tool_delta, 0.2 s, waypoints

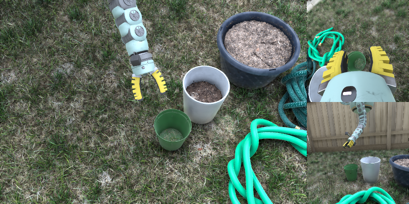R -3 812 531, 28 55 -79, -96 16 -23, 50. Camera 1108, 0 85 53, 100 0 0

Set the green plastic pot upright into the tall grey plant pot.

R482504512500500500498
